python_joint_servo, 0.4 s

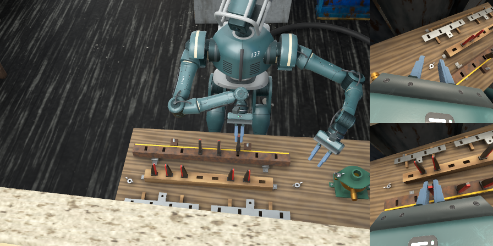R joints 69 13 -79 118 -157 108 86, 455 12 179, 76 1 -66, 0 -100 -1, 12. L joints 54 69 -44 95 -85 60 -23, 556 337 206, 54 -46 -70, -65 -76 0, 35. Torso joints 376. Base. Camera 1478 8 1589, -61 -14 -78, -14 99 -7
right.servo_j([1.198, 0.224, -1.374, 2.068, -2.742, 1.885, 1.505])
right.gripper.move(0.012)
left.servo_j([0.948, 1.199, -0.770, 1.654, -1.482, 1.054, -0.405])
left.gripper.move(0.035)
torso.move(0.376)
base.move(0.000, 0.000, 0.000)

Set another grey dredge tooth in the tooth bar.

right.servo_j([1.216, 0.234, -1.433, 2.067, -2.732, 1.852, 1.537])
right.gripper.move(0.000)
left.servo_j([0.945, 1.200, -0.770, 1.655, -1.482, 1.051, -0.406])
torso.move(0.377)
